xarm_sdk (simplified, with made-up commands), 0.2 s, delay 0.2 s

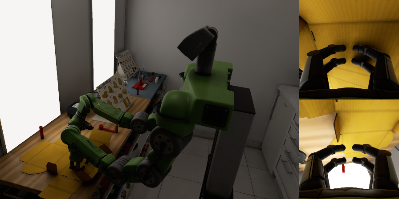R 705 -88 96, 39 16 -91, -7 99 15, 14, tips 18 -15 131, 18 15 131, -18 15 131, -18 -15 131. L 567 2 7, 0 -32 -95, 4 95 -31, 13, tips 19 15 130, 18 -15 131, -18 -15 130, -18 14 131. Base. Camera -18 826 848, 26 -88 -40, -94 -32 8
right.set_servo_cartesian([705.3, -88.4, 96.3, 170.8, 23.2, -179.8])
right.set_gripper_position(95)
right.move_thumb(18.4, -15.1, 130.8)
right.move_index(18.4, 15.0, 130.8)
right.move_middle(-18.4, 15.0, 130.9)
right.move_ring(-18.4, -15.3, 130.9)
left.set_servo_cartesian([567.0, 2.1, 6.8, -161.6, 0.7, 178.1])
left.set_gripper_position(91)
left.move_thumb(18.6, 14.7, 130.4)
left.move_index(18.4, -14.8, 130.7)
left.move_middle(-18.4, -14.8, 130.4)
left.move_ring(-18.4, 14.2, 130.7)
base.move(0.0, 0.0, 0.0)

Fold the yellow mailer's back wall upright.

right.set_servo_cartesian([743.5, -88.7, 54.3, 171.3, 28.0, -179.8])
right.set_gripper_position(98)
right.move_thumb(18.4, -15.4, 131.1)
right.move_index(18.4, 15.2, 131.0)
right.move_middle(-18.4, 15.3, 131.1)
right.move_ring(-18.4, -15.8, 131.3)
left.set_servo_cartesian([563.3, 2.9, -6.8, -160.2, 0.1, 178.0])
left.set_gripper_position(127)
left.move_thumb(18.8, 19.7, 133.5)
left.move_index(18.4, -15.0, 130.8)
left.move_middle(-18.4, -15.0, 130.6)
left.move_ring(-18.4, 16.0, 131.9)
base.move(-0.1, 0.0, 0.0)
